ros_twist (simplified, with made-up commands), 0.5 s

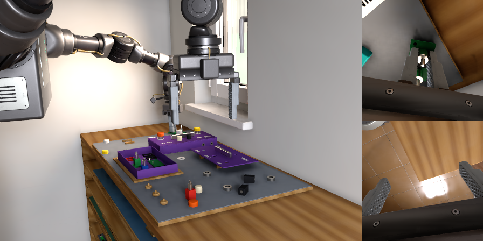R 450 -375 273, -1 0 -100, 100 0 -1, 110. L 609 522 36, 0 1 -100, 60 80 0, 15. Base. Camera 209 -1072 420, 26 94 -21, 96 -27 -4

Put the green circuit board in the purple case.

right_twist: {linear: {x: 0.000, y: 0.000, z: 0.000}, angular: {x: 0.00, y: 0.00, z: 0.00}}
right_gripper: {position: 0.110}
left_twist: {linear: {x: -0.059, y: -0.135, z: 0.120}, angular: {x: -0.01, y: 0.00, z: -0.38}}
left_gripper: {position: 0.000}
cmd_vel: {linear: {x: 0.000, y: 0.000}, angular: {z: 0.000}}
